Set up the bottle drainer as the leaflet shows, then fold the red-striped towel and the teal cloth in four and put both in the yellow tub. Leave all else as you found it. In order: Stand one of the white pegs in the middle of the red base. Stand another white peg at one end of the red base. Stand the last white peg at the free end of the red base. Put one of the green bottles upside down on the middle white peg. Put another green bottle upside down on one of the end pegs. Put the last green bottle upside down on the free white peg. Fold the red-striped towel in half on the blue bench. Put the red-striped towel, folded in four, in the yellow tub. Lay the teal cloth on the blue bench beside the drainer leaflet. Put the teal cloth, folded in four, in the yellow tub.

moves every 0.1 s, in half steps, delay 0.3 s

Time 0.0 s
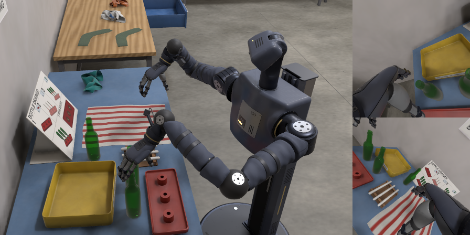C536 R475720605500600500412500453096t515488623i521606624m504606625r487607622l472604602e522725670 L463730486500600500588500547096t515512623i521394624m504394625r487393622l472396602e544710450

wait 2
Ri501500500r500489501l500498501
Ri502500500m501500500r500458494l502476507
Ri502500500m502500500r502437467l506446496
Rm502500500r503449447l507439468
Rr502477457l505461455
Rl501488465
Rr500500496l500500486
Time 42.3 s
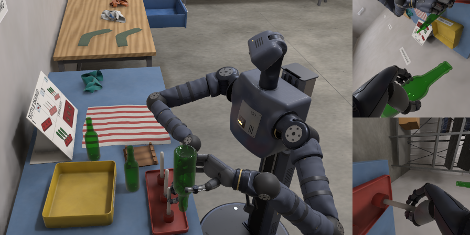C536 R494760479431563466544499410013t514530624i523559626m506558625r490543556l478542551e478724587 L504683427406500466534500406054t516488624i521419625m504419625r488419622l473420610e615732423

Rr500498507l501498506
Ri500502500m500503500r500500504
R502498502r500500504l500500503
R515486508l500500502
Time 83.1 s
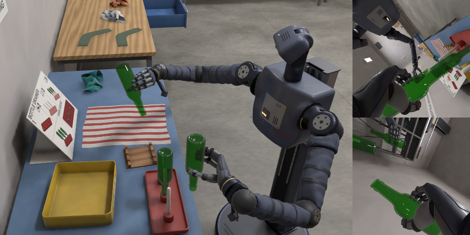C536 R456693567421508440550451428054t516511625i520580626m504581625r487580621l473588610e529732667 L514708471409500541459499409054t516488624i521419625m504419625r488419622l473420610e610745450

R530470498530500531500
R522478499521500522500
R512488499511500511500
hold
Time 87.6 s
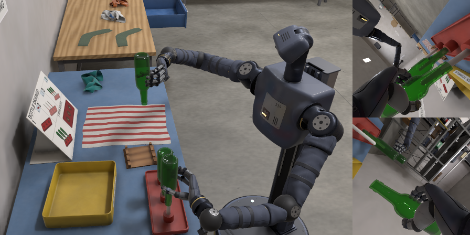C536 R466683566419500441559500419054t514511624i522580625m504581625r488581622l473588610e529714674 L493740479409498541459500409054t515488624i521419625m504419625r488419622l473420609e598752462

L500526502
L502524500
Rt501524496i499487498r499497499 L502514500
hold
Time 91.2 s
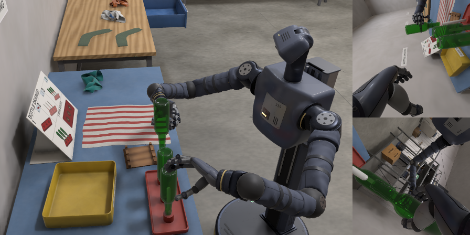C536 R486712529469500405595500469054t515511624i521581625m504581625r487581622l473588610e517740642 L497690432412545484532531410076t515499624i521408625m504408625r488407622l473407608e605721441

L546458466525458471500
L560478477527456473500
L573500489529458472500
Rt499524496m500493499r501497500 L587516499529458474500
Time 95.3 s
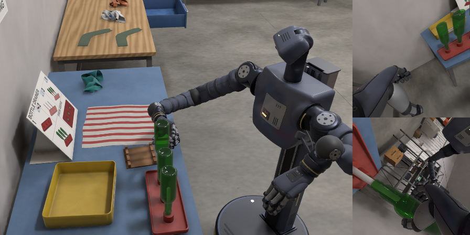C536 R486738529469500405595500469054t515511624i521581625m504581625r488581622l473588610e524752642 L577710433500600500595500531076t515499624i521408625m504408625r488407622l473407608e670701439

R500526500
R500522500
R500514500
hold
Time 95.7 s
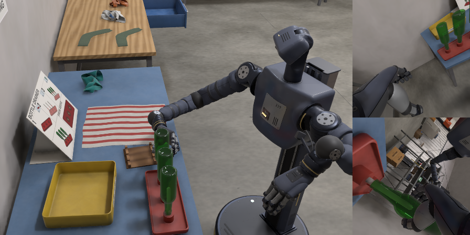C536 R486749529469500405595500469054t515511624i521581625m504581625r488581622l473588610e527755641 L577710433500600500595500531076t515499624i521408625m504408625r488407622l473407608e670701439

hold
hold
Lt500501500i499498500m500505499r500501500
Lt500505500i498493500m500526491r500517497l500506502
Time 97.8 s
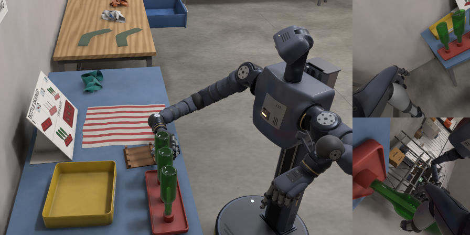C536 R486752529469500405595500469069t515504624i521588625m504589626r488589622l473593608e528756641 L577710433500600500595500531072t515512623i515395624m506456575r490460566l478461560e670701439

R503500510
R509498523
R513496537
R516496546
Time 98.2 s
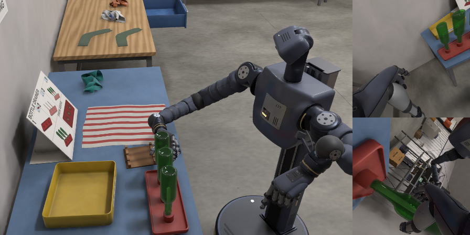C536 R486752530469500405595500469076t515501624i521592625m504592625r487593622l473593608e528756641 L577710433500600500595500531072t515512623i515395624m506456575r490460566l479461560e670701439

R519496552
R519496554
R516496548e527494537
R513498539
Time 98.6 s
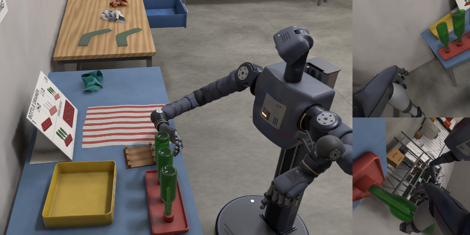C536 R488751538468500405595500468076t515501624i521592625m504592625r487593622l473594607e531755648 L577710433500600500595500531072t515512623i515395624m506456575r490460566l479461560e670701439

R509500523
R503500510
hold
hold
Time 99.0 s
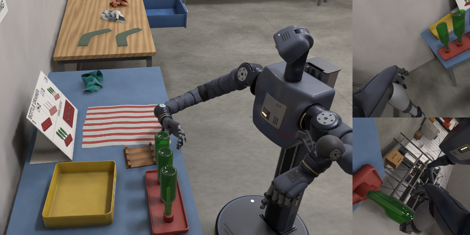C536 R492751548468501405595500468076t515501624i521592625m504592625r487593622l473594607e536754657 L577710433500600500595500531072t515512623i515395624m506456575r490460566l479461560e670700439

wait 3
R500502498
hold
R500500500
hold
hold
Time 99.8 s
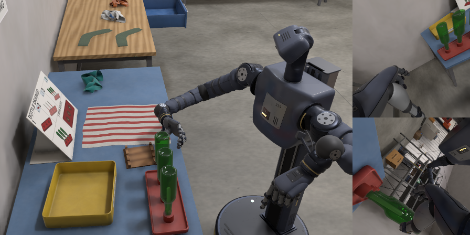C536 R492751548469500405595500469076t515501624i521592625m504592625r487593622l473594607e537753658 L577710433500600500595500531072t515512623i515395624m506456575r490460566l479461560e670700439

Ri500501500
Rt500497500i499504500m500490499r500494499l500499500
Rt500493500i497509500m500468485r500475493l502483503
Rt500489499i495510499m501454461r501454472l505456494
Rt500490499i495509498m502466455r503456451l507447468
Rm502485469r501474457l504465452
Ri499502499m501497489r501494474l501489463
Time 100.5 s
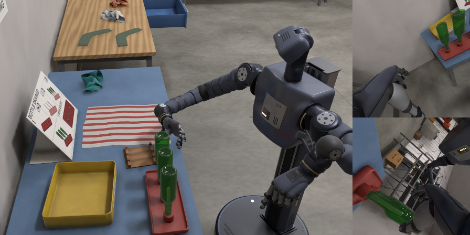C536 R492751548469500405595500469075t515498624i520597626m504579622r487583620l473590609e537753658 L577710433500600500595500531072t515512623i515395624m506456575r490460566l479461560e670700439

Rm500499494
Rr500501496l501500496
R502496500502500500500t500509502i500491502r500500498l500501496 L496498500t500496501i500509502
R514482496512500497500t500516502i500482502l500501497 L482494504500504500500t500489501i500518502
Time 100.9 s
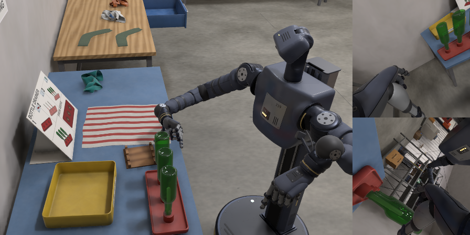C536 R492751548469500405595500469072t515488623i515606624m506544578r490540570l479538566e537753658 L577710433500600500595500531072t515512623i515395624m506456575r490460566l479461560e670700439

R527462493523500493500t500515501 L463488509500510500500t500488501
R541438487537500487500t500510500i500489500 L435482514500518500500t500487500i500512500
R554422483548498482500t500508499i500490499 L414474519500524500500t500488500i500510500
R560416482554498481500t500510500i500496500 L400470522500528500500t500487500i500504500
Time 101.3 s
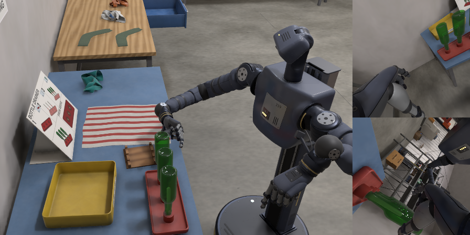C536 R493749548469504405595500469059t515496625i515596626m506544574r490540566l478539560e536751659 L575709433500600500595500530062t515507624i515404625m506456575r490460566l478461560e668701438

R562414482556500481500t500504500i500495500 L394468525500530500500t500494500i500504500e370496492
R562412480556502479500t500504500 L392468525500530500500t500496500i500502500
R562412478556502479500t499500500i500498500 L392466525500530502500t500499500
R562412476556500479500t500508499i500491499m500500498r500500498l501500498 L392468525500530502500t500492499i500509499m500500498r500500499l500500498
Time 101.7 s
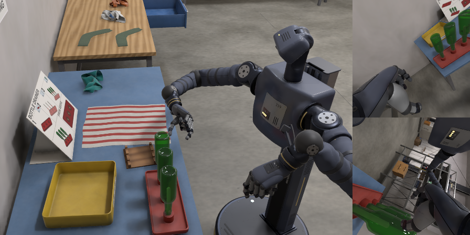C536 R505735545472539412595501470038t515509624i515582625m506544574r490540566l478539560e525733662 L558704437500600500599500513039t515491624i515418626m506456575r490460566l479461560e643706432

R562414476558500479500t500500499i500498500m501500500r500500499l501500500 L394470523498530500500t500499500i500503500m500500499r500499500l500500499
R562414476558500481500t501508499i501492499m500500499r500500499l501500499 L400470522498528502500t501491499i501508499m500500498r500500499l501500499
R562416476556502481500t500498500i500504500m500500501r500500501l500500501 L410472521500524502500t500502500i500496500m500500501r500500501l501500501
R564418476554502481500 L432478517500518502500
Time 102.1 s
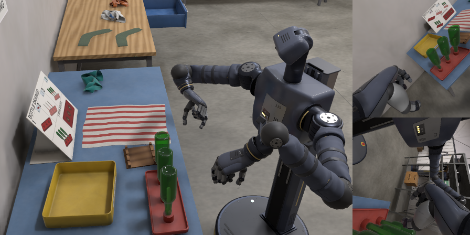C536 R518718541479575438595500469032t515513624i515578625m506544574r490540566l478539559e509718644 L534697442501600501599500490032t515486624i515422625m506456574r490460566l478461560e616701435

R560422477552500481500 L453484512498514502500
R548438480542500485500 L476492503
R535458486529500490500
R517478494515500494500
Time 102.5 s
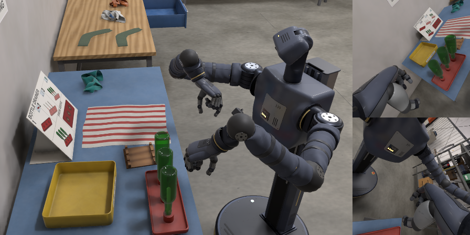C536 R532700538492597476595500468030t515516624i515577625m506544574r490540566l479539560e502697617 L514691447501600501596499471029t515484624i515423625m506456574r490460566l479461559e596693444

hold
hold
hold
hold
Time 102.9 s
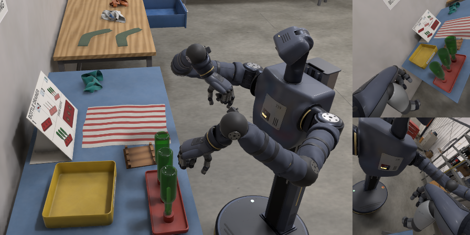C536 R541690535500600500595500469032t515514624i515579625m506544574r490540566l479539560e504686603 L511690447500600500595500468032t515486624i515421625m506456574r490460566l479461560e593691446

L502500500
R502500500 B501500498
B504500492
B508500483
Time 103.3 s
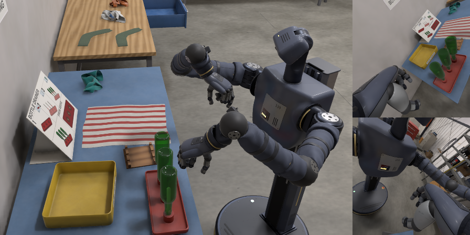C536 R540690536500600500595500469032t515514624i515579625m506544574r490540566l479539560e504686603 L511690447500600500595500469032t515486624i515421625m506456574r490460566l479461560e593691446

B513500474
L494502503 B517499465
B521499457
R496500502500502500500 L495500505 B525499451
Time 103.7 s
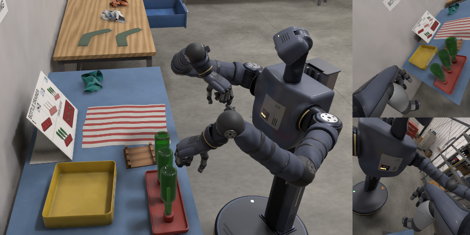C536 R539690537500600500594500466032t515514624i515579625m506544574r490540566l479539560e503686605 L507690449500600500594500466032t515486624i515421625m506456574r490460566l479461560e588691446

B529499445
R498500502 L498500502500502500500 B531498438
B534498432
B536498429
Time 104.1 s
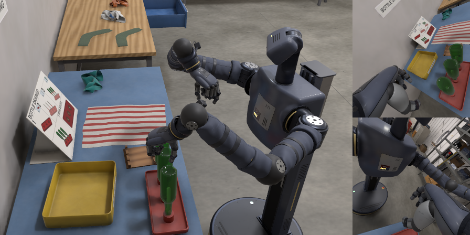C536 R526690545500600500589500454032t515514624i515579625m506544574r490540566l479539560e500686617 L484690462500600500589500455032t515486624i515421625m506456574r490460566l479461560e564691448

B538497425
R500500502 B540497421
L499498504 B541497421
B540497421
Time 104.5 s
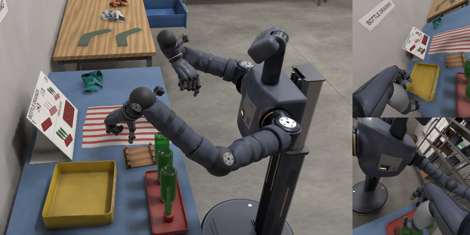C536 R509690560500600500578500437032t515514624i515579625m506544574r490540566l479539560e498686636 L450690487500600500578500437032t515486624i515421625m506456574r490460566l479461560e527691458

B540497420
L504498501 B540497422
B539497424
B537497427
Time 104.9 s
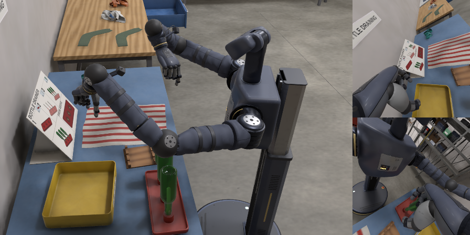C536 R492690583500600500560500420032t515514624i515579625m506544574r490540566l479539560e501686659 L417690527500600500560500420032t515486624i515421625m506456574r490460566l479461560e485691480

B535497431
B533498436
L504498498 B530498443
B526498448
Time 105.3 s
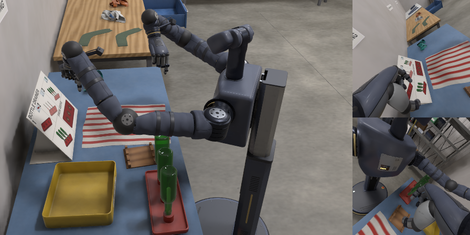C536 R482690608500600500539500408032t515514624i515579625m506544574r490540566l479539560e509686680 L397690571500600500539500408032t515486624i515421625m506456574r490460566l479461560e451691509

B523498455
B519499464
L502498498 B515499472
L499498494 B510499479
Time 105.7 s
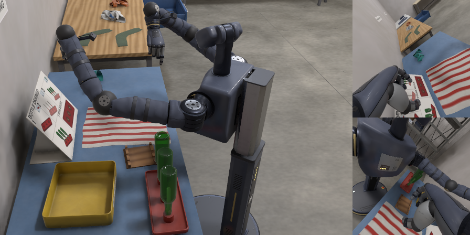C536 R479690629500600500521500402032t515514624i515579625m506544574r490540566l479539560e519686695 L388690608500600500521500402032t515486624i515421625m506456574r490460566l479461560e430691537

R501498494 B506499487
L501498494500498500500
hold
R500500498
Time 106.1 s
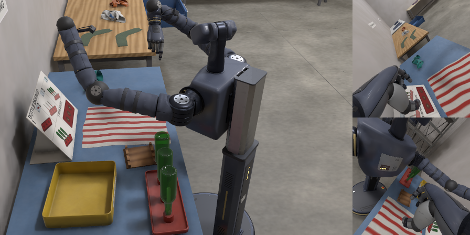C536 R479690639500600500512500401032t515514624i515579625m506544574r490540566l479539560e524686701 L386690627500600500512500401032t515486624i515421625m506456574r490460566l479461560e421691553

hold
hold
B500500500
Le500484486
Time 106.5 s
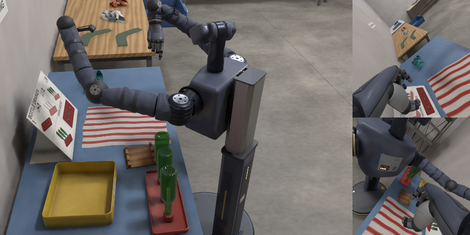C536 R479690639500600500512500401032t515514624i515579625m506544574r490540566l479539560e524686702 L386690628500600500512500401032t515486624i515421625m506456574r490460566l479461560e421691554

Le502468469
Le504464467
Le505466473
Le505466479
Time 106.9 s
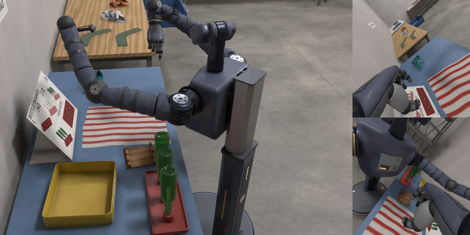C536 R479690640500600500512500401032t515514624i515579625m506544574r490540566l479539560e524686701 L386690629500600500512500401032t515486624i515421625m506456574r490460566l479461560e421690553

Le509464477
Le510462481
Le512464482
Le512464486
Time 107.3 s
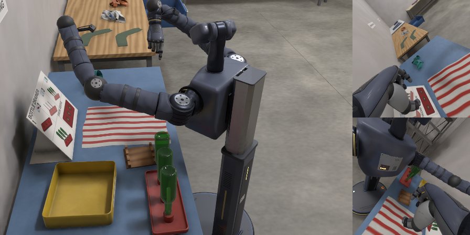C536 R479690640500600500512500401032t515514624i515579625m506544574r490540566l479539560e524686702 L386690628500600500512500401032t515486624i515421625m506456574r490460566l479461560e422682547

Le515464488
Le515462490
Le515462494
Le518464496
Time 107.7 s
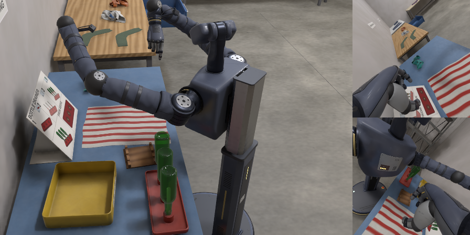C536 R479690640500600500512500401032t515514624i515579625m506544574r490540566l479539560e524686701 L386690628500600500512500401032t515486624i515421625m506456574r490460566l479461560e424674543

Le518464498
Le518464502
Le521464504
Le523464505
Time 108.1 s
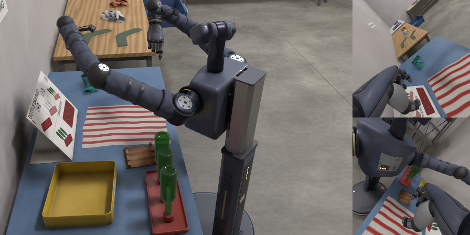C536 R479690640500600500512500401032t515514624i515579625m506544574r490540566l479539560e524686701 L386690628500600500512500401032t515486624i515421625m506456574r490460566l479461560e428666542

Le523464509
Le524466511
Le520472512
hold
